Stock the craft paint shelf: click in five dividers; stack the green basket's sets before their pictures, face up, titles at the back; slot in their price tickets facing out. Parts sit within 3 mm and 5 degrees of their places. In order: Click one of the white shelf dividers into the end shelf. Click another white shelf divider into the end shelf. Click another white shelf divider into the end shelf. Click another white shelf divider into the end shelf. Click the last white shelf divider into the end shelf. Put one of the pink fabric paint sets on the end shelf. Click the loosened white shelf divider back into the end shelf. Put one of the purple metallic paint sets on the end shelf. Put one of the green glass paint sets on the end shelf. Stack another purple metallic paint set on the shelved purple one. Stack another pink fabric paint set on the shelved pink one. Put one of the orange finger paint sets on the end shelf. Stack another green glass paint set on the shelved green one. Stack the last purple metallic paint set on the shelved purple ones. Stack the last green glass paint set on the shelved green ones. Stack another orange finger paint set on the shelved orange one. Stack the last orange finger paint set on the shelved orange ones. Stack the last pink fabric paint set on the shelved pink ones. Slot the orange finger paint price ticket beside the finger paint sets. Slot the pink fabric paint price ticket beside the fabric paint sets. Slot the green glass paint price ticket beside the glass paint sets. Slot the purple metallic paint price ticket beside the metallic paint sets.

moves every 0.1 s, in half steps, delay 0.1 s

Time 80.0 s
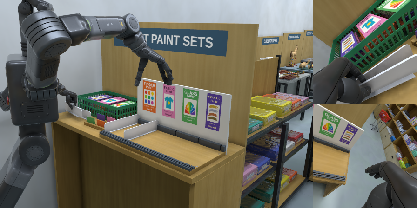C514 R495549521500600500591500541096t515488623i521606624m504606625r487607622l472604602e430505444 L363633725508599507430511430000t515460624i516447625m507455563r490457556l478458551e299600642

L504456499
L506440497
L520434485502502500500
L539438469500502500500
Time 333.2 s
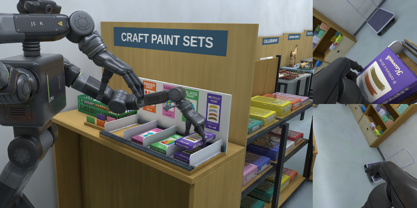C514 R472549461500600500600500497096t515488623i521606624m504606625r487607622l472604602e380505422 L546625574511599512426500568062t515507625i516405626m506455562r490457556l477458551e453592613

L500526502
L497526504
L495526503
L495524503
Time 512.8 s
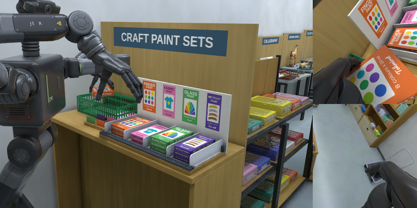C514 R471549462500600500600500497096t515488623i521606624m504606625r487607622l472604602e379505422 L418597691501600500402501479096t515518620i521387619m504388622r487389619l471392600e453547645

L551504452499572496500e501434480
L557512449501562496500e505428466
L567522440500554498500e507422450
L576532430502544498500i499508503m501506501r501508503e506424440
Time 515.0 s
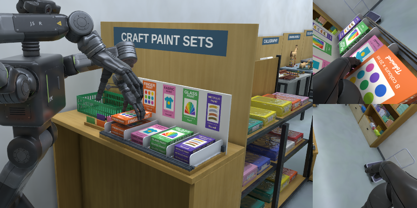C514 R472549462500600500600500497096t515488623i521606624m504606625r487607622l472604602e379505422 L466622649503600503427500569096t515518620i521387619m504389622r488389620l471392600e463532606

hold
Lr501509503
hold
hold
L498504500e499498506
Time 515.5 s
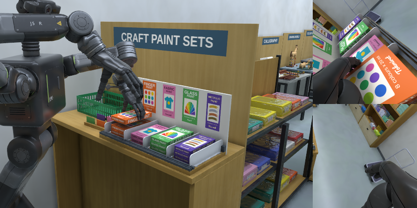C514 R472549462500600500600500497096t515488623i521606624m504606625r487607622l472604602e379505422 L465622649503600503427500569096t515518620i521387619m504389622r488389620l471392600e463532607

L498512498m500507502r501508502
L498522498
L498528498
L500524500
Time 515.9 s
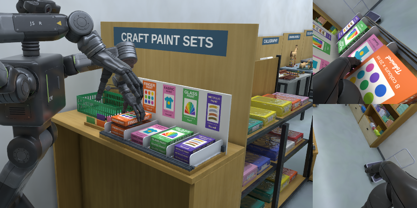C514 R472549462500600500600500497096t515488623i521606624m504606625r487607622l472604602e379504422 L465625649503600503427500569096t515518620i521388619m504389622r488389620l471392600e463533607

L498514500
hold
L498498500
hold
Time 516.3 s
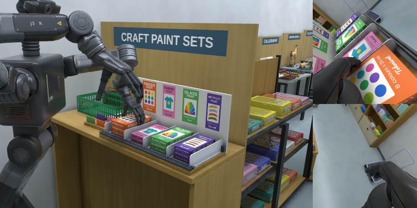C514 R472549462500600500600500497096t515488623i521606624m504606625r487607622l472604602e379504422 L465628648503600503427500569096t515518620i521388620m504389622r488389620l471392600e463535608

hold
Lt498494502i500504502m500503501r501504501
Lt499500500i500500501m500500501r500500501
Lt500501499i500499499m500499499r500499499l500499499
Lt500501499i500499499m500499499r500499499l500498498
Lt500501499i500499499m500498498r500498498l500497498
Lt499502499i500498498m500497498r500497498l500496497
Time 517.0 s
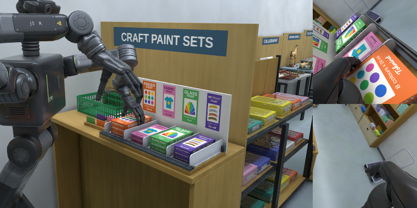C514 R472549462500600500600500497096t515488623i521606624m504606625r487607622l472604602e379504422 L465628648503600503427500569096t515521618i521385618m504387622r488387619l472393601e463535608

Lt497502499i500498498
Lt496502498l500497498
Lt500501499i499500500
Lt500501499i500501501m500498498r500497497l500495496
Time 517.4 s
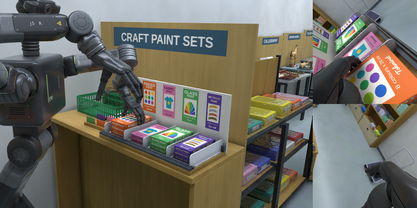C514 R472549462500600500600500497096t515488623i521606624m504606625r487607622l472604602e379504422 L465628648503600503427500569096t512523617i521383616m504384620r487384617l472390598e463535608

L500500500t503501499l500495496
Lt502501500i500500501
Lr500499500
Li500499500
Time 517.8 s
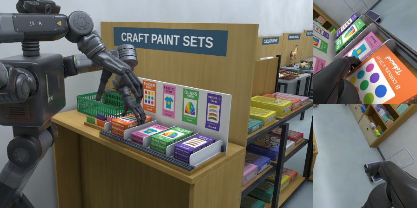C514 R472549462500600500600500497096t515488623i521606624m504606625r487607622l472604602e379504422 L465628648503600503427500569096t515524616i521383617m504382618r487382614l472385594e463535608

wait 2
L500498502
L500496502
L500494502
L498492500
L498488500
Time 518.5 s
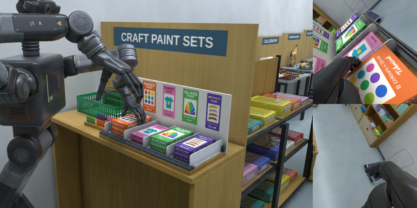C514 R472549462500600500600500497096t515488623i521606624m504606625r487607622l472604602e379504422 L466628648503600503427500569096t515524617i521383617m504382618r487381615l472385594e463535608

L498478500
L500468502
L500460502
L500458500
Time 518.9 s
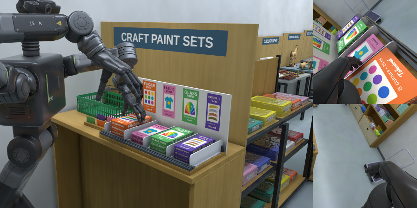C514 R472549462500600500600500497096t515488623i521606624m504606625r487607622l472604602e379504422 L465624648503600503427500569096t515524617i521383617m504382618r487381615l472385594e463533607

L498466500
hold
hold
L500500502
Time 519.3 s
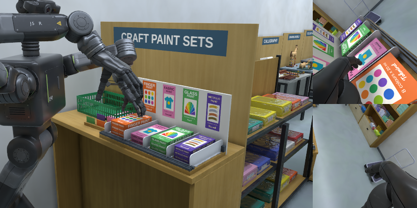C514 R472549462500600500600500497096t515488623i521606624m504606625r487607622l472604602e379504422 L465618648503600503427500569096t515524617i521383617m504382618r487381615l472385594e462529605

hold
hold
hold
L495494505500498500500t500494503i500506504m500505504r500506504l500505504
L490488511498494500500m500509506
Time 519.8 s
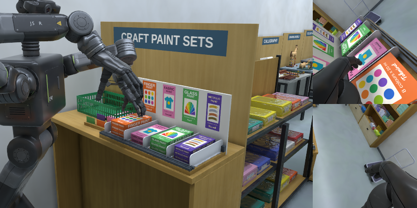C514 R472549462500600500600500497096t515488623i521606624m504606625r487607622l472604602e379504422 L465618648503600503427500569096t515524617i521383617m504382618r487381615l472385594e462529605

L476482527498482500500i500507504m500505504r500506504l500505504e492480527
L460482545498466500500i500506503m500506503r500506503l500505503
L440484569500450500500m500503501r500504502l500504503
L428486587500438500500
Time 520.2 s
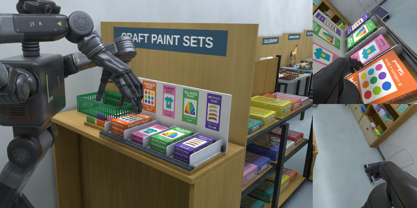C514 R472549462500600500600500497096t515488623i521606624m504606625r487607622l472604602e379505422 L460615654502600502417500556096t515518620i521391622m504390624r487389620l472392599e461526610

L428486601498430500500t500498501
L434482612498426500500t500496501i500502501m500501500
L449476620498426502500t500483504i500509503m500505501e474488573
L463472624498428502500t500498502i500501500m500499500e474486561
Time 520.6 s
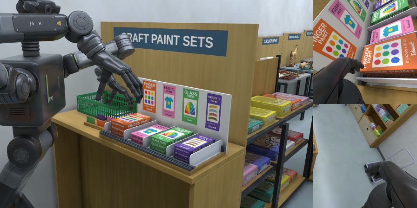C514 R471549462500600500600500497096t515488623i521606624m504606625r487607622l472604602e379505422 L446612675501600502401501511096t515515621i521393624m504392624r488391621l472393601e457524625

L476472630500426500500t500489503i500506502m500503501e477490549
L488480630500426500500t500507499i500494498m500497500e482502540
L505494630500426500500e487512535
L515508625500430500500e492524531
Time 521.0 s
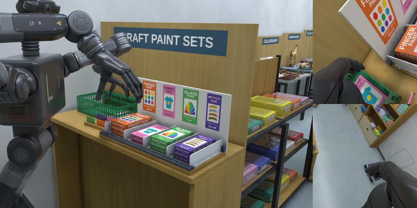C514 R471549462500600500600500497096t515488623i521606624m504606625r487607622l472604602e379504422 L442607700500600500408500461096t515509624i521396624m504393625r488391621l472393601e453523636

L522518604500442500500e497530524
L521524582502454500500e500530518
L515522551502472500500
L511516524502486500500
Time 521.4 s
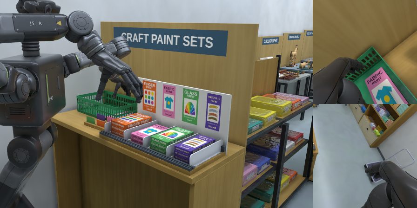C514 R471549462500600500600500497096t515488623i521606624m504606625r487607622l472604602e379505422 L445611720500600500429500430096t515515622i521392623m504391625r487391621l472393601e451528642

L505508507
hold
hold
hold
hold
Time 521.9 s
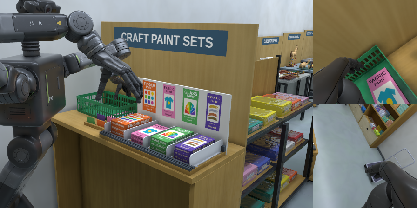C514 R471549462500600500600500497096t515488623i521606624m504606625r487607622l472604602e379505422 L445613722500600500432500427096t515515622i521392623m504391625r487391621l472393601e451530643

hold
L503500496
hold
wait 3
Le516534488
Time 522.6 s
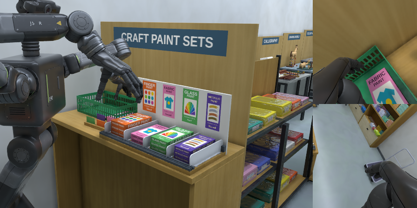C514 R471549462500600500600500497096t515488623i521606624m504606625r487607622l472604602e379505422 L446613722500600500431500427096t515515622i521392623m504391625r487391621l472393601e451530643

Le527572479
L500498500e530594474
Le524598475
Le513600480
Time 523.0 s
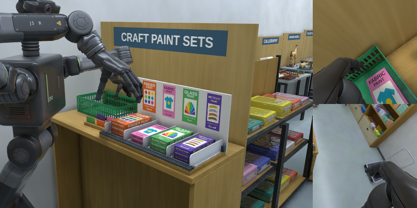C514 R471549462500600500600500497096t515488623i521606624m504606625r487607622l472604602e379505422 L446613722500600500431500427096t515515622i521392623m504391625r487391621l472393601e455541640

Le507616479
Le496618485
Le487600490
Le478596495
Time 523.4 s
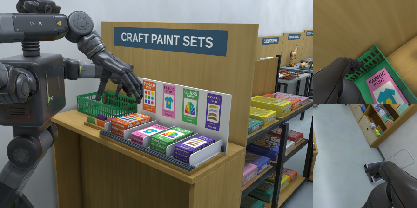C514 R472549462500600500600500497096t515488623i521606624m504606625r487607622l472604602e379505422 L446613722500600500431500427096t515515622i521392623m504391625r487391621l472393601e457561636

Le470596498
Le464592501
Le457588504
Le450582509
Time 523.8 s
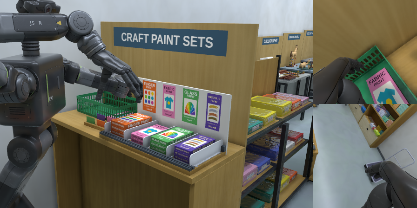C514 R472549462500600500600500497096t515488623i521606624m504606625r487607622l472604602e379504422 L446613722500600500431500427096t515515622i521392623m504391625r487391621l472393601e451580636

Le444576511
L500498500e440572514
Le435566517
Le431560521
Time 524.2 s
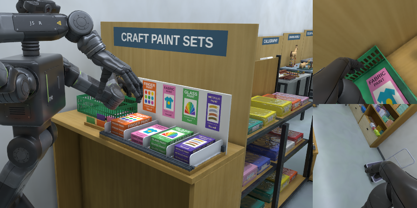C514 R471549462500600500600500497096t515488623i521606624m504606625r487607622l472604602e379504422 L446613722500600500431500427096t515515622i521392623m504391625r487391621l472393601e440596638

Le426554522
Le422546524
Le420540525
Le420532527
